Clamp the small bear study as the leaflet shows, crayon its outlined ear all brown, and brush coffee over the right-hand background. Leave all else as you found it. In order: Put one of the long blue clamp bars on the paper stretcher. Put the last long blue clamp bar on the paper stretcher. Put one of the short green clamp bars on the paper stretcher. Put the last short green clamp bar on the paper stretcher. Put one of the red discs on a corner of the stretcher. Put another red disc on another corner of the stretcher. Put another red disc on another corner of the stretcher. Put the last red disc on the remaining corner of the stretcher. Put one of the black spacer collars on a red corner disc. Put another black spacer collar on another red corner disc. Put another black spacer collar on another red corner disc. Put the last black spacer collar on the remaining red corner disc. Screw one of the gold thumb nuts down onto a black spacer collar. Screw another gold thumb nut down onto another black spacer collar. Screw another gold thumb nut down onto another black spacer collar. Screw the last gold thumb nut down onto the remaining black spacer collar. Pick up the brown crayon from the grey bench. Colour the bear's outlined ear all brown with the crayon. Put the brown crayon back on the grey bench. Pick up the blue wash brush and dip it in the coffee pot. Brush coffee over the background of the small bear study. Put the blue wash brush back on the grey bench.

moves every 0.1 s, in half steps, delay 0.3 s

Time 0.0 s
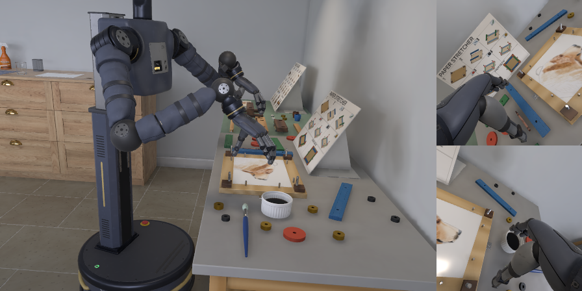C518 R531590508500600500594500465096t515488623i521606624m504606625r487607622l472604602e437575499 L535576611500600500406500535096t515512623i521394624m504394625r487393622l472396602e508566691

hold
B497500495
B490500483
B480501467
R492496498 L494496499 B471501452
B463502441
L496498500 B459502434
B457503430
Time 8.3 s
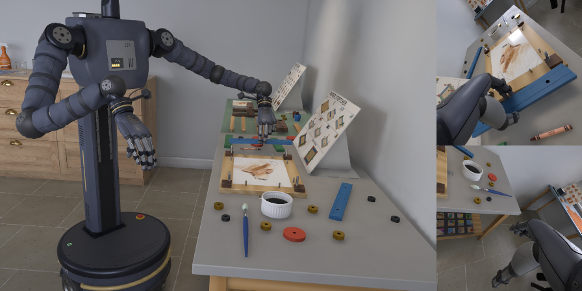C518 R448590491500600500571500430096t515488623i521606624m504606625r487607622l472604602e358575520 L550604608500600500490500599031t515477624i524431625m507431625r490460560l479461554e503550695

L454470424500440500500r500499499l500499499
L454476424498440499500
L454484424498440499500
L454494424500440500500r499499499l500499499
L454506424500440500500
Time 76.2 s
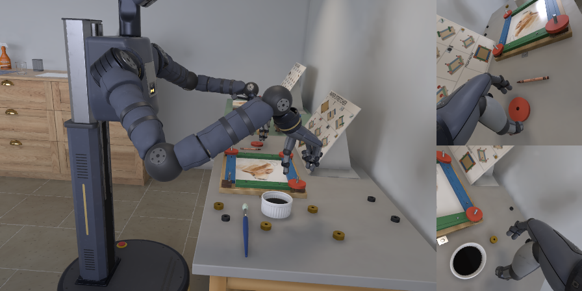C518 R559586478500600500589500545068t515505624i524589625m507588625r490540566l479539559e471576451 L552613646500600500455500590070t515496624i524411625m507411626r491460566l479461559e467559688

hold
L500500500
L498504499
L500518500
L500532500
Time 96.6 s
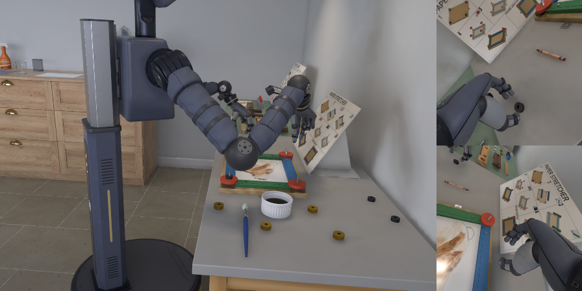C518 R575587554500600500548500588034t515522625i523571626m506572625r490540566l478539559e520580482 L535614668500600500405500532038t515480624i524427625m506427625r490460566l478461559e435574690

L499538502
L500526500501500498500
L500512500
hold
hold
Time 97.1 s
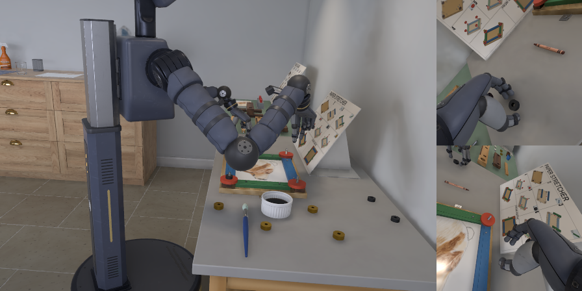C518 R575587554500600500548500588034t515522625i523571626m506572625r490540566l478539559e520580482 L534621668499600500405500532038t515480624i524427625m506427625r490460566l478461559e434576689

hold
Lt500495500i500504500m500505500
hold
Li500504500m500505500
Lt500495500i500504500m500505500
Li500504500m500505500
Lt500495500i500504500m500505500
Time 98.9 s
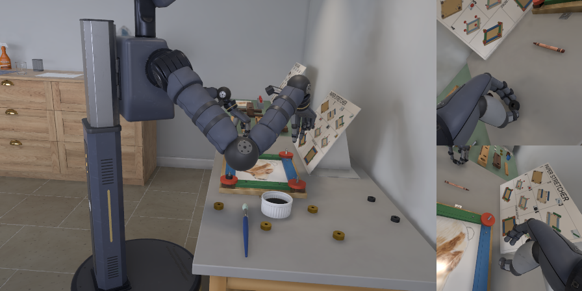C518 R575587554500600500548500588034t515522625i523571626m506572625r490540566l478539559e520580482 L534621668500600500405500532017t515473625i524440626m507442626r490460566l478461559e434577689

L480450404500518500500l500500498
L476458388500522500500r500500497l500500498
L476462383500522500500
L476466383499524502500r500499497l500499498
L477470382499524502500
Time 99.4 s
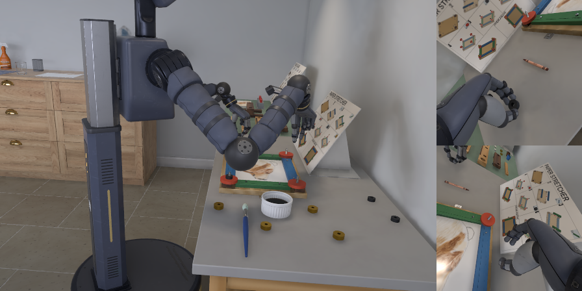C518 R575587554500600500548500588034t515522625i523571626m506572625r490540566l478539559e520580482 L532613654500600500409501541015t515471624i524439625m506442625r490460562l479460556e435576689

L476474381500524500500t501489497r500499497l500499498
L476476381500524500500t501491498i499505498m500505498r500499498l500499498
L476480381499524502500
L477484379499522502500r500498499
L479496394498520499500i499505499
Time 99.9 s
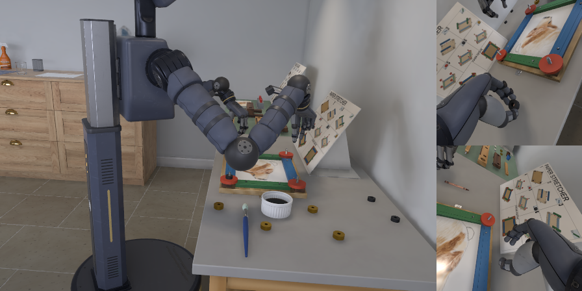C518 R575587554500600500548500588034t515522625i523571626m506572625r490540566l478539559e520580482 L525604622500600500420500560015t515471624i524439625m506442626r490459558l478459553e446579683

L483512423498516499500
L490516454500510500500
L495510481
hold
hold
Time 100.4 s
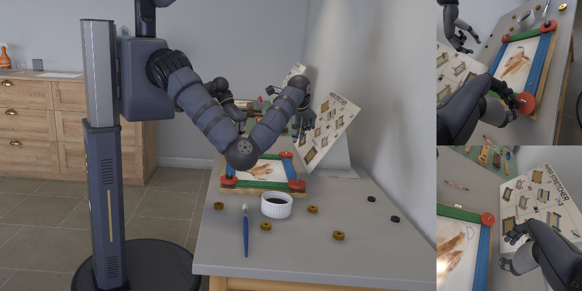C518 R575587554500600500548500588034t515522625i523571626m506572625r490540566l478539559e520580482 L520602595500600500432500573016t515471625i524439625m507442625r490457556l478458551e459583671

hold
L502502501
L504508500
L504514500
L500516500
L499512502
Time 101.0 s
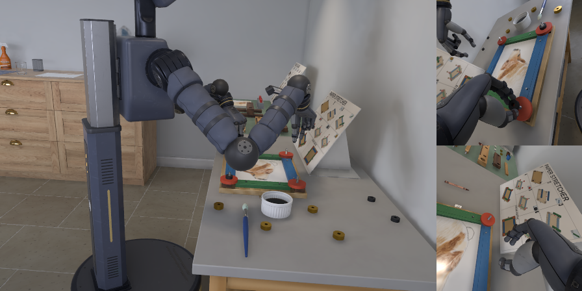C518 R575587554500600500548500588034t515522625i523571626m506572625r490540566l478539559e520580482 L519603591500600500434500575016t515471625i524439626m507442625r490457556l478458551e460584669

hold
L500500500
hold
L500502500t500493499i499504499m500503499
L500514500t500498500i500501500m500501500
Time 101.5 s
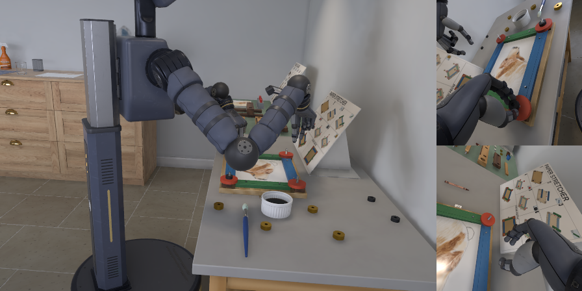C518 R575587554500600500548500588034t515522625i523571626m506572625r490540566l478539559e520580482 L520607591500600500434500575016t515471625i524439626m507442625r490457556l478458551e458585669

L500526500t500501500i500499500m500499500
L500520500t500502500i500498500m500498500
Lt500503500i500496500m500497500
Lt500504500i500495500m500496500
Lt500508500i500489500m500486500r500501502l501502502
Lt500505499r500502506l501502505
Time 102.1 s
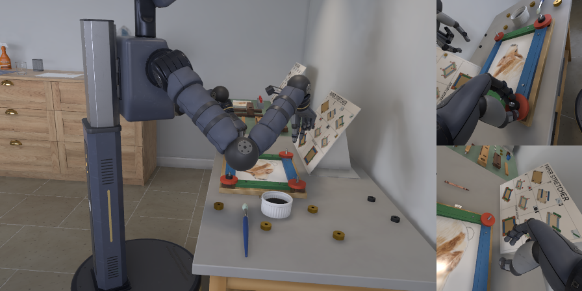C518 R575587554500600500548500588034t515522625i523571626m506572625r490540566l478539559e520580482 L520610591500600500434500575020t515474625i524438626m507441626r490457556l478458551e457587669

Lr500501504l501502505
Lr500501502l500501502
R503500495500504500500t500498500i500502500m500502500 L500496500t500498500i500502499m500502499r500500502l500500502
R520506475500518500500 L500486500l500500502
R537512450500534500500 L499472506500498500500i500502500r500500502
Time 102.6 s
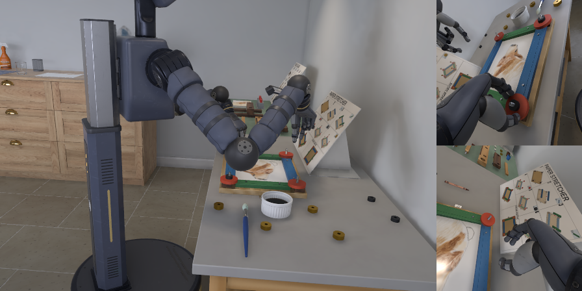C518 R575587554500600500548500588034t515522625i523571626m506572625r490540566l478539559e520580482 L520610591500600500434500575039t515480624i524426626m507426626r490459561l479461556e457587669

R549518434500546500500 L496452535499492502500t500499500r500500502l500500502
R555520428500554500500 L491442569499486502500
R558520425500556500500 L487448600500480500500r500500502l500500502
R558518425498556499500 L486462617500476500500
R558520425498554499500 L486472622500474500500r500501501
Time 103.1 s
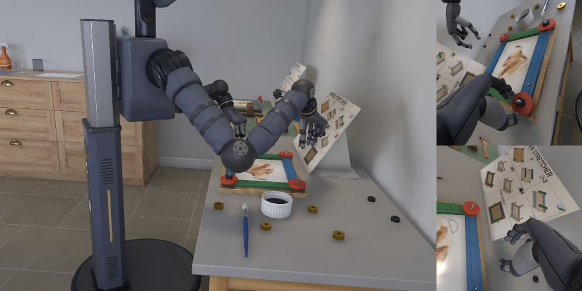C518 R583590542500600500570500571038t515520625i523573626m506574625r490540566l478539559e517579478 L519602596500600499431500573035t515478624i524429625m507429625r490459564l478461558e457584671

R559522424498554499500 L486476622500474500500r500501501
R559522424500556500500 L486478625501476503500
R559522424501556498500 L486482625501476503500
R558522425498556499500 L486484625500474500500
R558524425498556499500 L485486626500474500500
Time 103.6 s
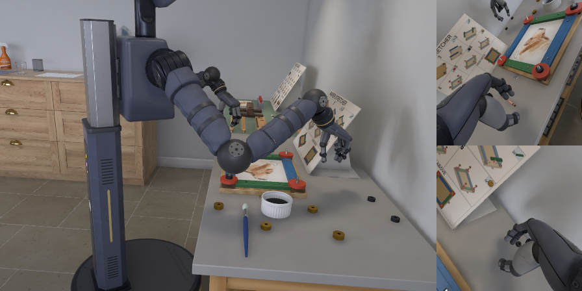C518 R599595522499600500596501527038t515520625i523573626m506574625r490540566l478539559e515579476 L515593628501600499417501555034t515478624i524429625m507429625r490460566l478461560e441576688

R559524424498556499500 L485486626502474501500
R559526424498556499500 L486488625502474501500
R558526425498556499500 L486490625500474500500
R558528425498556499500 L485492619500476500500
R558530425498554499500 L487492600500480500500
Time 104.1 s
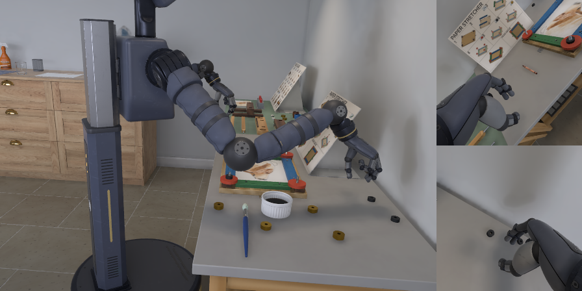C518 R615602501499600501597501475038t515520625i523573626m506574625r490540566l478539559e519579480 L511589662500600500406500534034t515478624i524429625m507429625r490460566l478461560e420565698

R556532429498552499500 L491494574502484501500
R549534441498544499500 L495498539
R535532460498532499500 L500500512
R517518480498516499500
hold
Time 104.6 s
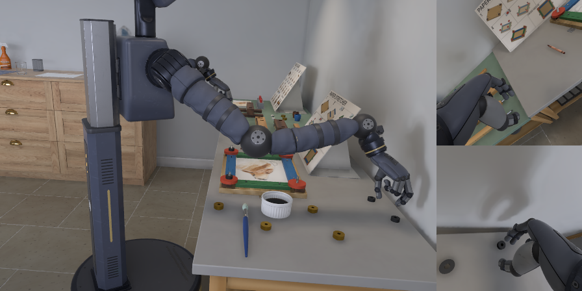C518 R631610481499600501573501432038t515520625i523573626m506574625r490540566l478539559e531573491 L508587688500600499401500515034t515478624i524429625m507429625r490460566l478461560e408556700

hold
hold
hold
hold
R502500501
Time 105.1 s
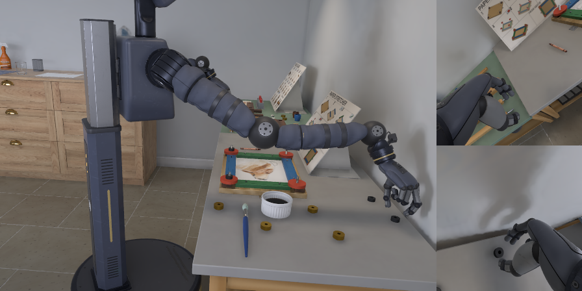C518 R634613477500600500566500425038t515520625i523573626m506574625r490540566l478539559e537568497 L508587688500600500401500516034t515478624i524429625m507429625r490460566l478461560e408556701

R501500503
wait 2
R500502500
R500516500
R500532500
R500538500
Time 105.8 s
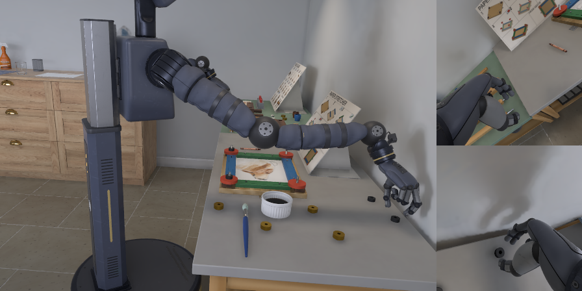C518 R634614478500600500566500425038t515520625i523573626m506574625r490540566l478539559e537568497 L508587688500600500401500516034t515478624i524429625m507429625r490460566l478461560e408556701

R500534500
R500520500
hold
hold
hold
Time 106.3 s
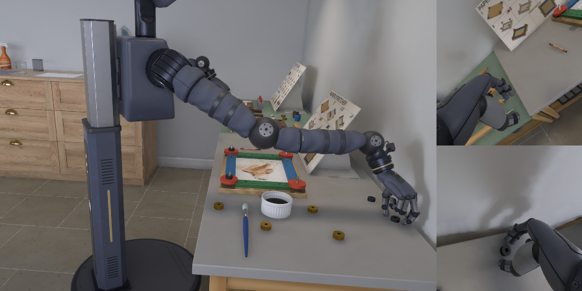C518 R634621478500600500566500425038t515520625i523573626m506574625r490540566l478539559e537569499 L508587688500600500401500516034t515478624i524429625m507429625r490460566l478461560e408556701

Rt500506500i501494500m500495500
hold
Rt500506500i500493500m500495500
Rt500506500i500493500m500495500
Ri500493500m500495500
Rt500507500i500493500m500495500
Rt500507500i500493500m500495500
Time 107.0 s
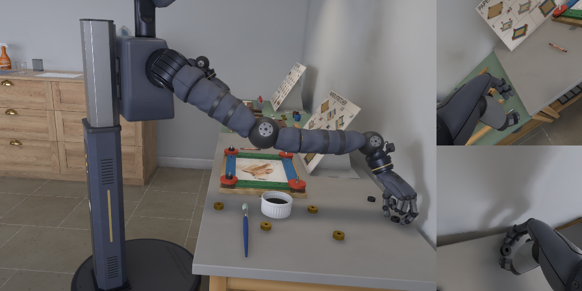C518 R634621478500600500566500425029t515524625i524567626m506569625r490540566l478539559e537569499 L508587688500600500401500516034t515478624i524429625m507429625r490460566l478461560e408556701

Rt500508499i500493499m500495500
Rt500504499i500497499m500494500
Rt501508498i499496499m500498499
Rt501513497i498495499m500497498r500500498l501501498
Rt502518495i498493498m500496497r500500497
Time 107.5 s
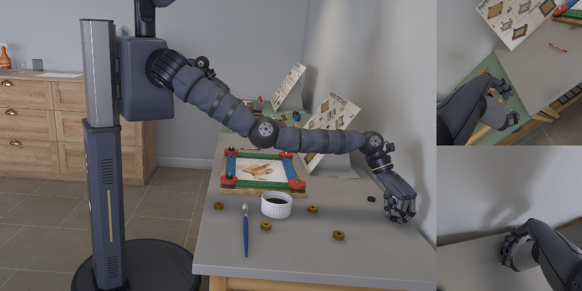C518 R634621478500600500566500425017t515528626i524559626m506562626r490540566l478539559e537568499 L508587688500600500401500516034t515478624i524429625m507429625r490460566l478461560e408556701

R490492506l501501497
R469468517500498500500t502515495m499494497r500500497
R448452529501494498500t501514496r500500497l500500498
R425452544500490500500r500500497l500500498
R413458553500490500500
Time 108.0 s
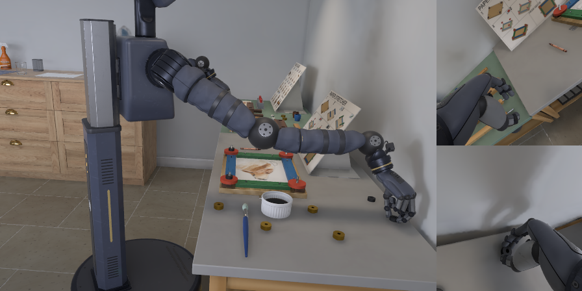C518 R633621479500600500566500425014t515530625i524558626m507562625r490540563l479540557e536570498 L508587688500600500401500516034t515478624i524429625m507429625r490460566l478461560e408556701

R405464558502490501500i498492497r500500497l500501498
R401468560501488503500
R399470561501488503500
R398472562501488503500t502514496r500501498l500501498e452522476
R398474562501488503500
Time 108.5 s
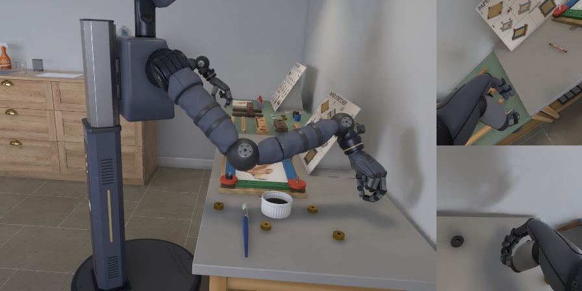C518 R614609490501600500572499430014t514530625i524557626m506562625r490540559l479540554e520583486 L508587688500600500401500516034t515478624i524429625m507429625r490460566l478461560e408556701

R398478562501488503500
R399484563501488503500r499501499
R408494557502488501500
R431510542502490501500
R456518527r500502500
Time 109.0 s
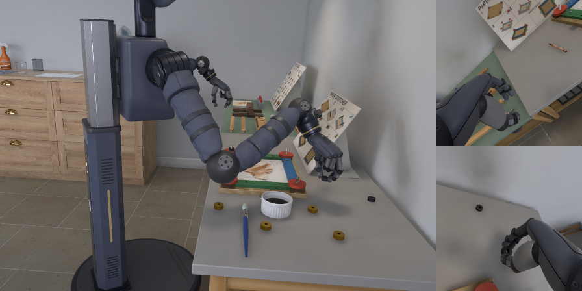C518 R586602506501600500579499439014t514530625i524557626m506562625r491541557l478542551e506590481 L508587688500600500401500516034t515478624i524429625m507429625r490460566l478461560e408556701

R480512514t502512497i499493497m500495498
Rt501510498i499494498
hold
hold
Rm500496499
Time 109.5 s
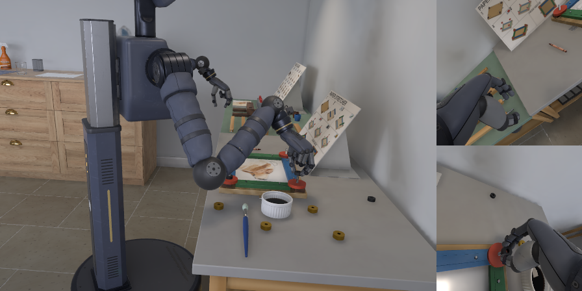C518 R570604516501600500583500444014t514530625i524557626m506562625r490543556l478542551e498595481 L508587688500600500401500516034t515478624i524429625m507429625r490460566l478461560e408556701

hold
R499500497
hold
hold
hold
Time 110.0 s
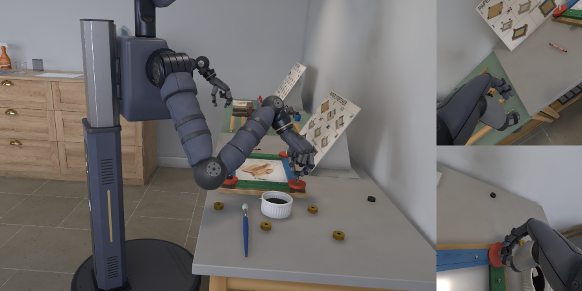C518 R570604516500600501583500444015t514530625i524557626m506562625r490543556l478542551e498595481 L508587688500600500401500516034t515478624i524429625m507429625r490460566l478461560e408556701

R502502501
R502506501497498501500
R502512501
R500516500500500500500
R499512502
Rt502512497i499494498m500495498
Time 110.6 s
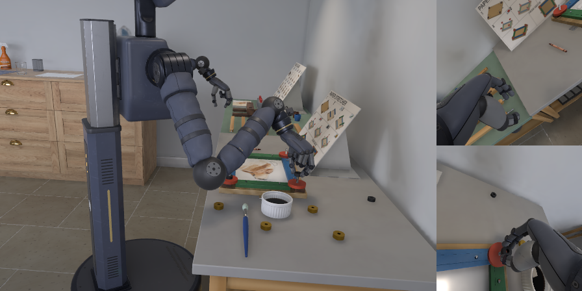C518 R570605516500600499583500445015t514530625i524557626m506562626r490543556l478542551e498594481 L508587688500600500401500516034t515478624i524429625m507429625r490460566l478461560e408556701

Rt502511497
hold
hold
hold
R500514500t501505499i499497499m500498499e495498492
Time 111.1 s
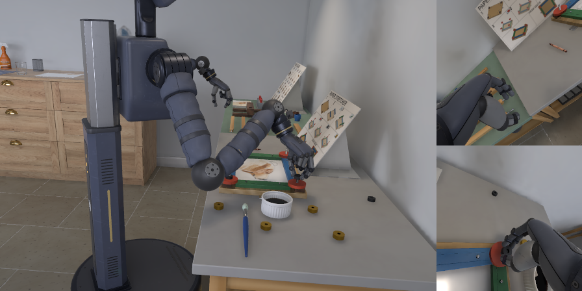C518 R570607516500600500583500444014t514530625i524557626m506562626r490543556l478542551e497595481 L508587688500600500401500516034t515478624i524429625m507429625r490460566l478461560e408556701

R500528500t499500500i499500500m500500501
R500522500t500499500i500502500m500502500
Rt500498500i500503500m500503500
Rt500496500i500504500m500504500
Rt500493500i500511500m500507500r500499502l500499501
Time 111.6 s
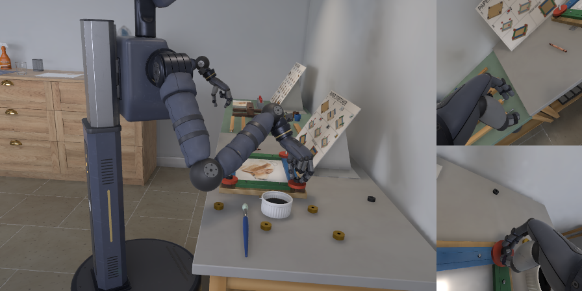C518 R570610516500600500583500444017t514529625i524558626m506563626r490543556l478542551e496595480 L508587688500600500401500516034t515478624i524429625m507429625r490460566l478461560e408556701

Rt501491499i500513499m500509499r500498505l500500503
Rm500506499r500499504l500499504
Rt501498500r500497504
R500488500r500498504l501498504
R503474499500498500500
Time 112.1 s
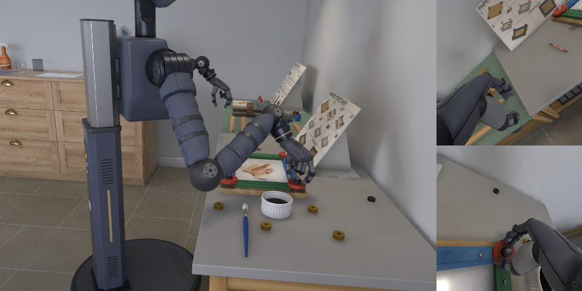C518 R570610516500600500583500444035t515520625i524571626m506572625r490542560l478541553e496595480 L508587688500600500401500516034t515478624i524429625m507429625r490460566l478461560e408556701

R526460495500490500500r500500502l501499503
R555454493500480500500r500500502
R583464489500468500500
R603484487500460500500r500501501l500500501
R611502485500458500500
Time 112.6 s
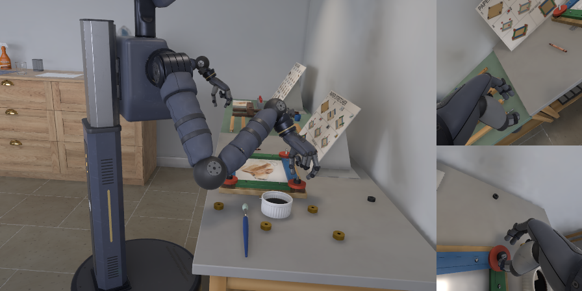C518 R574604516500600500586500449038t515520625i524574625m506573625r490540564l479539558e499594480 L508587688500600500401500516034t515478624i524429625m507429625r490460566l478461560e408556701

R611512485501458498500
R611518485501458498500
R610524487501458498500
R608532487501460498500
R603536487501462498500
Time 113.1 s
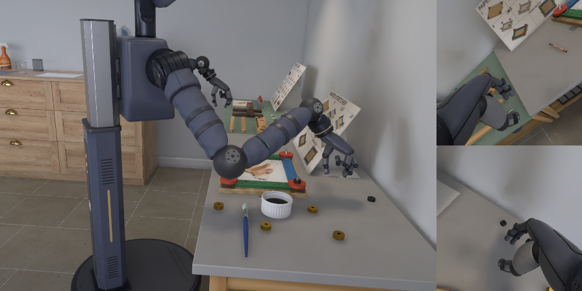C518 R602602512499600500599501483038t515520625i524574625m506573625r490540566l479539560e512585479 L508587688500600500401500516034t515478624i524429625m507429625r490460566l478461560e408556701

R581540490500468496500
R555540493500478496500
R527526498
R509510501499496497500
hold
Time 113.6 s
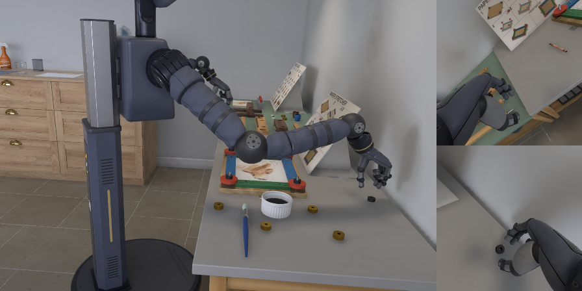C518 R628611509499600500599501517038t515520625i524574625m506573625r490540566l479539560e527576487 L508587688500600500401500516034t515478624i524429625m507429625r490460566l478461560e408556701

R498502499500500500500
hold
R500502500
R500516500
R499532502
R499538502
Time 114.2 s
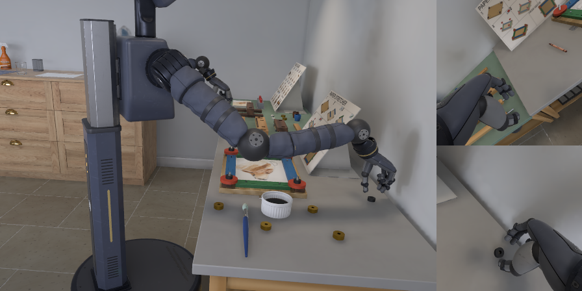C518 R630614509500600500598500520038t515520625i524574625m506573625r490540566l479539560e529575490 L508587688500600500401500516034t515478624i524429625m507429625r490460566l478461560e408556701

R500534500
R501520498
hold
Rt499501499
R500504500
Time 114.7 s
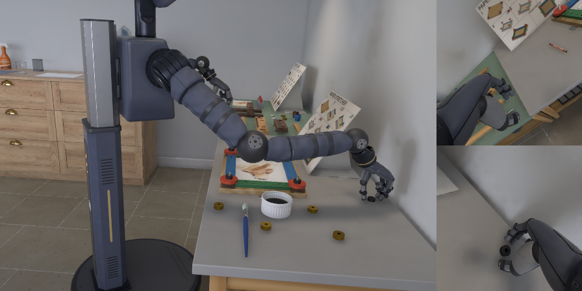C518 R630621509500600500598500520039t515520625i524574625m506573625r490540566l479539560e528577491 L508587688500600500401500516034t515478624i524429625m507429625r490460566l478461560e408556701

Rt499505499i500497500m500497500
Ri500496500m500496500
Rt500504500i500496500m500496500
Rt500504500i500496500m500496500
Ri500496500m500496500
Rt500504500i500496500m500496500
Rt500504500i500496500m500496500
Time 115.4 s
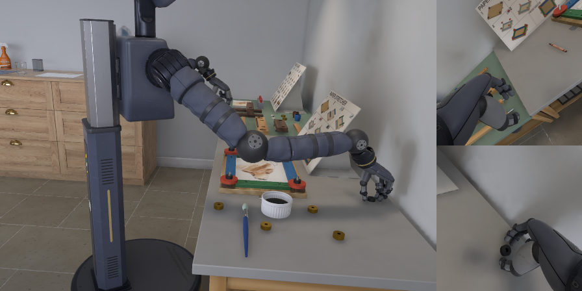C518 R630621509500600500598500519032t515523624i524570625m506570625r490540566l479539560e528577491 L508587688500600500401500516034t515478624i524429625m507429625r490460566l478461560e408556701

Rt500505500i500496500m500496500
Rt500505500i500496500m500496500
Rt500505500i500495500m500496500
Rt500506500i500495500m500496500
Rt500507500i500495500m500495500
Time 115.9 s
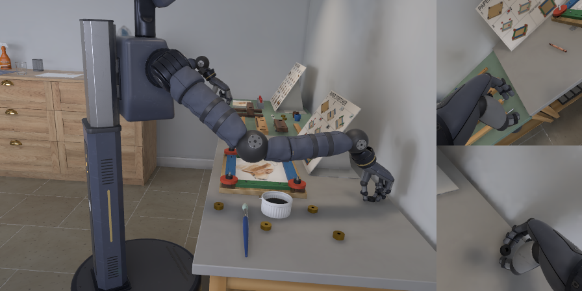C518 R630621509500600500598500520023t515525624i524564625m506563625r490540566l479539560e528577491 L508587688500600500401500516034t515478624i524429625m507429625r490460566l478461560e408556701

R500504500t500503499i500499500m501500500
Rt501508498i499498499m500499499
Rt501512497i499496498m500497498r500500497l500500498
Rt501515496i498494498m499495498l501500497
R499502502r500500497
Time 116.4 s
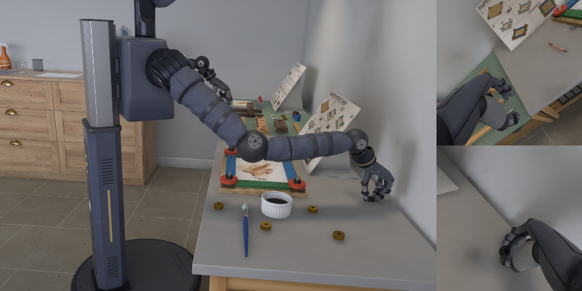C518 R630621509500600500598500520017t515527625i524560626m506559626r490540566l479539560e528577491 L508587688500600500401500516034t515478624i524429625m507429625r490460566l478461560e408556701

R480486514500496500500i499493498m500494498r500500497l501501497
R459468529500490500500t502511497i499493498m500495498r500500497
R435460547500482500500t501509498r500500497l500500498
R415466561500478500500t501511498r500500497l500500498
R406472572500474500500t501512497l500500498
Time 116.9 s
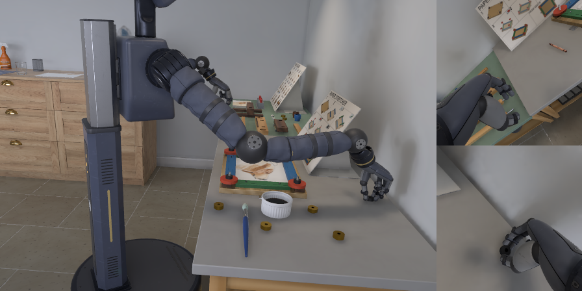C518 R628620511500600500598500521015t514529624i524561626m506559625r490540562l479539556e527578490 L508587688500600500401500516034t515478624i524429625m507429625r490460566l478461560e408556701

R408474576502472501500t501513497i499493498m500495498r500501498l500501498
R412476578502470501500l500501498
R414478582501468503500r499501498
R416478587501468503500r499501499l500501499
R421478590502466501500
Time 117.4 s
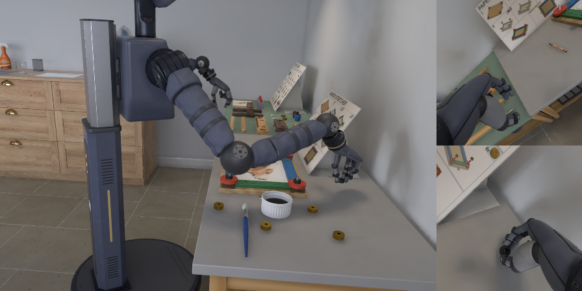C518 R607612527501600500592499540015t515529625i524560626m506559625r490540558l479540553e516583481 L508587688500600500401500516034t515478624i524429625m507429625r490460566l478461560e408556701

R429476595502464501500r500502499
R436476599499462502500
R445478604499460502500
R453480610502456501500t501512497
R469484614502454501500t501513497
